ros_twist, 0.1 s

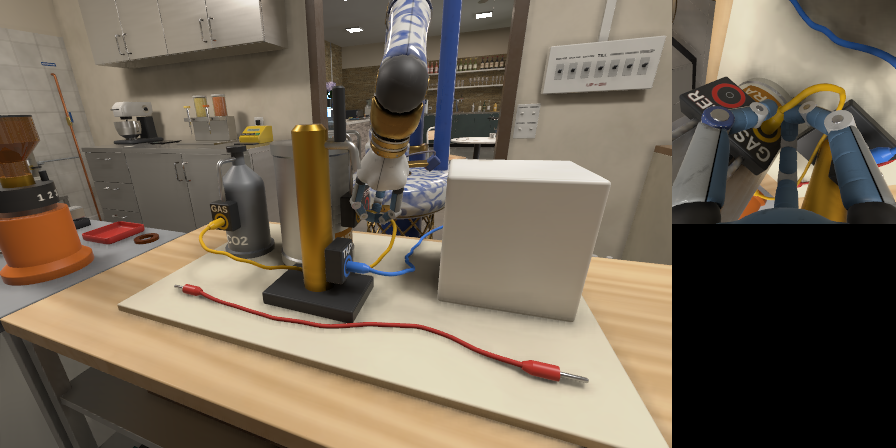R 495 109 917, -34 -27 -90, 92 8 -37, 6, tips 0 -16 145, 6 5 142, -3 9 141. Base. Camera 1051 300 1114, -84 -42 -34, -43 90 -4

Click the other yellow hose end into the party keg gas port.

twist: {linear: {x: -0.008, y: 0.043, z: 0.001}, angular: {x: 0.00, y: 0.00, z: 0.00}}
gripper: {position: 0.039}
thumb: {thumb_x: 0.000, thumb_y: 0.000, thumb_z: 0.000}
index: {index_x: 0.000, index_y: 0.000, index_z: 0.000}
middle: {middle_x: 0.000, middle_y: 0.000, middle_z: 0.000}
cmd_vel: {linear: {x: 0.000, y: -0.003}, angular: {z: -0.02}}
